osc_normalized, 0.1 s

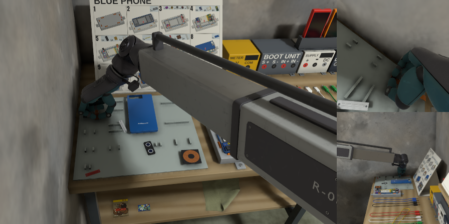R 682 -463 8, 0 10 -100, 89 45 4, 0, tips 18 37 104, 19 57 104, 7 33 79, -8 30 72, -17 31 63. Base. Camera 356 107 588, 15 -74 -65, -97 -25 6

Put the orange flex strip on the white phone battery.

[-0.005, -0.003, 0.031, 0.000, 0.000, 0.000, 1.00, 0.000, 0.000, 0.000, 0.000, 0.000, 0.000, 0.000, 0.003, -0.010, 0.000, -0.002, -0.006, 0.000, 0.000, 0.000, 0.000, 0.000, 0.000]
